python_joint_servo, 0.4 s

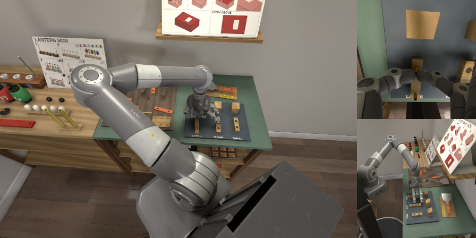R joints -20 68 -85 132 52 83 1, 321 -290 48, -3 -3 -100, -69 -73 4, 0, tips 0 -14 158, 30 114 166, 0 10 160, -30 111 168. Torso joints 733. Base. Head -40 56. Camera -5 111 771, 43 -36 -83, -64 -77 0
arm.servo_j([-0.348, 1.194, -1.477, 2.302, 0.908, 1.447, 0.018])
arm.gripper.move(0.000)
arm.move_thumb(0.000, -0.014, 0.158)
arm.move_index(0.030, 0.114, 0.166)
arm.move_middle(0.000, 0.010, 0.160)
arm.move_ring(-0.030, 0.111, 0.168)
torso.move(0.733)
base.move(0.000, 0.000, 0.000)
head.move(-0.690, 0.974)

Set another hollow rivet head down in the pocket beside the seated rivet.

arm.servo_j([-0.348, 1.195, -1.476, 2.302, 0.909, 1.447, 0.018])
arm.gripper.move(0.010)
arm.move_thumb(0.000, -0.020, 0.158)
arm.move_index(0.030, 0.114, 0.167)
arm.move_middle(0.000, 0.015, 0.160)
